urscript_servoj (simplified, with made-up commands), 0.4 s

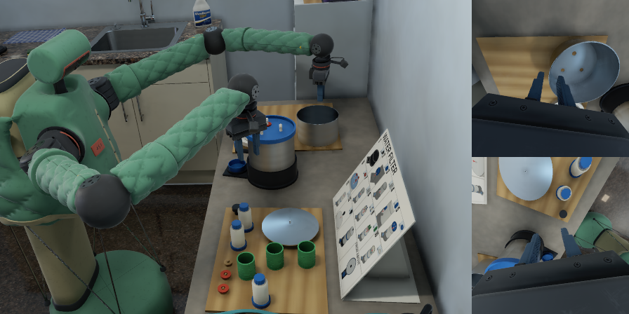R joints 115 50 -97 110 -71 95 -63, 701 -221 229, 0 1 -100, -84 -55 -1, 42. L joints 103 40 -97 73 -81 94 -160, 946 320 148, 0 0 -100, -22 -97 0, 26. Torso joints 473. Base. Camera 832 -1430 984, -12 84 -53, 99 9 -8
right: servoj([2.0117, 0.8750, -1.6923, 1.9239, -1.2389, 1.6665, -1.0986])
right: rq_move(157)
left: servoj([1.8033, 0.6932, -1.6902, 1.2740, -1.4143, 1.6485, -2.7907])
left: rq_move(195)
set_torso([0.473])
set_base([0.000, 0.000, 0.0000])

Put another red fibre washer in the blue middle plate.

right: servoj([1.9870, 1.0712, -1.7179, 1.9788, -1.3051, 1.6855, -1.2540])
left: servoj([1.8023, 0.6926, -1.6907, 1.2731, -1.4146, 1.6479, -2.7912])
set_torso([0.474])
set_base([0.000, 0.000, -0.0002])
